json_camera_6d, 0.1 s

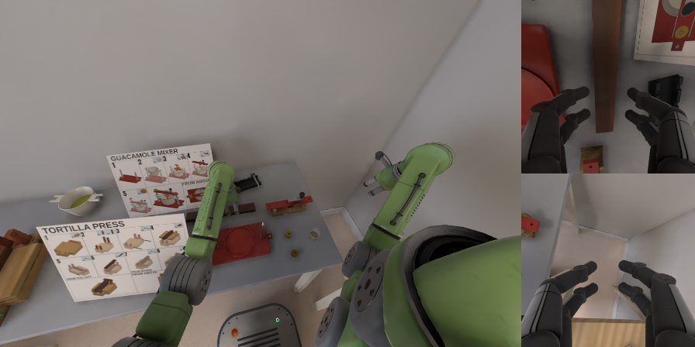R 439 44 667, 9 31 95, 88 -47 7, 29, tips 18 -23 146, 18 23 146, -18 23 146, -18 -24 147. L -128 141 792, 2 56 83, -18 -81 56, 53, tips 19 34 147, 18 -34 147, -18 -35 146, -18 34 146. Base. Camera 743, 0 -68 -74
{"right": {"position": [0.439, 0.044, 0.667], "rotation": [-0.463, -0.827, 0.318, 0.882, -0.466, 0.071], "gripper": 0.029, "thumb": [0.018, -0.023, 0.146], "index": [0.018, 0.023, 0.146], "middle": [-0.018, 0.023, 0.146], "ring": [-0.018, -0.024, 0.147]}, "left": {"position": [-0.128, 0.141, 0.792], "rotation": [-0.983, 0.163, -0.086, -0.183, -0.810, 0.557], "gripper": 0.053, "thumb": [0.019, 0.034, 0.147], "index": [0.018, -0.034, 0.147], "middle": [-0.018, -0.035, 0.146], "ring": [-0.018, 0.034, 0.146]}, "base": [0.000, 0.000, 0.000]}

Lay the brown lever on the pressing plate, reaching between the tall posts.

{"right": {"position": [0.439, 0.044, 0.667], "rotation": [-0.463, -0.827, 0.318, 0.882, -0.466, 0.071], "gripper": 0.030, "thumb": [0.018, -0.023, 0.146], "index": [0.018, 0.023, 0.146], "middle": [-0.018, 0.023, 0.146], "ring": [-0.018, -0.023, 0.146]}, "left": {"position": [-0.132, 0.163, 0.817], "rotation": [-0.983, 0.163, -0.086, -0.183, -0.811, 0.555], "gripper": 0.053, "thumb": [0.019, 0.034, 0.147], "index": [0.018, -0.035, 0.147], "middle": [-0.018, -0.034, 0.146], "ring": [-0.018, 0.035, 0.146]}, "base": [0.000, 0.000, 0.000]}
